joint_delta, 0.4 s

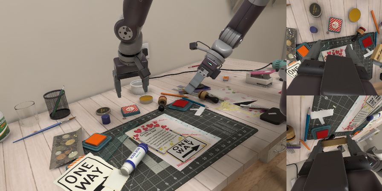R joints -16 15 85 48 -92 -32 -99, 471 56 85, 27 63 -73, -64 68 35, 78. L joints 12 23 48 73 34 20 -62, 543 251 125, 36 -12 -93, -32 -95 0, 80. Torso joints 693. Camera -25 565 378, 78 -49 -39, -57 -82 -11

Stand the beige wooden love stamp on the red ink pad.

R505564495434611517152490 L500501494506502500498500
